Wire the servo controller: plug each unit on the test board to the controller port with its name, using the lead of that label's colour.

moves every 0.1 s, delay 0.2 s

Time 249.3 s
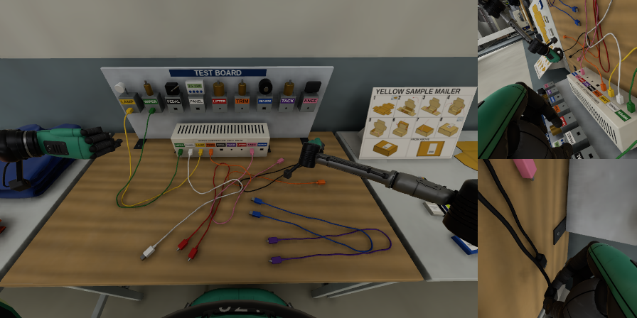C547 R582626371577563512479507598003t516534624i516559625m507545564r490543557l478542551e601564280 L409581344528538588406493533012t516472624i515434625m507457574r490460566l478461559e379566229 E500543

R458482491500482501500t503533484i507467483m500500499
R455485490500481500500e504493500
R454488490500481500500i507467482e501494502
R453493490500481501500e499498502
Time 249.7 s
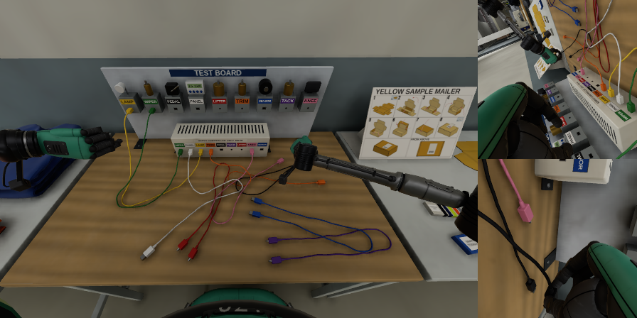C547 R566620368571563530457507590002t516535624i516559625m507545563r490543556l478542551e604562278 L409581344528537588406493533012t516472624i515434625m507457574r490460566l478461559e379566229 E500543

R453496490500480501500e497501503
R453498490500480501500e495502504
R452498490500481501500e493502505
R452498490500481501500e491501507
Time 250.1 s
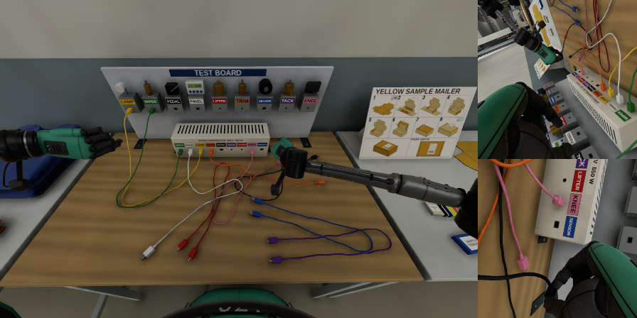C547 R545617364559563549432506573002t516535624i516559625m507545563r490543556l478542551e603561279 L409581344528538588406493533012t516472624i515434625m507457574r490460566l478461559e379566229 E500543

R452499490501481501500e491501508
R453499490501481501500
R453498490500480501500
R453498491500480502500
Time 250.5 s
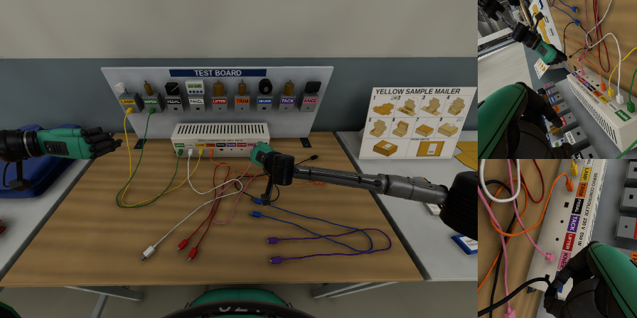C547 R524616360542563565414505551002t516535624i516559625m507545563r490543556l478542551e599562282 L409581344528538588406493533012t516472624i515434625m507457574r490460566l478461559e379566229 E500543

R454498491501481501500
R453499491501481501500e483497512
R453499492500480501500e482494514
R457499495500480501500e482493513
